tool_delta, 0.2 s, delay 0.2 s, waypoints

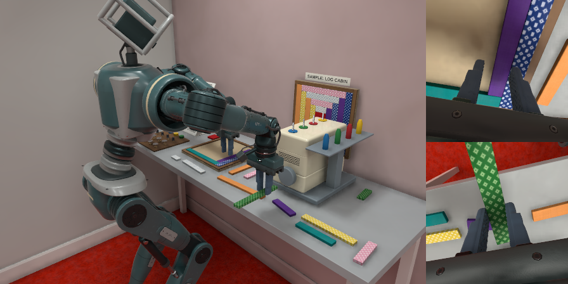R 148 519 910, 0 100 1, -64 0 77, 24. L 47 559 1316, 0 100 0, 60 0 -80, 34. Base. Camera 610, -1 36 93, 100 3 0

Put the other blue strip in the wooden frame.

R463576492500500486477 L501400484500500533500 B500499500
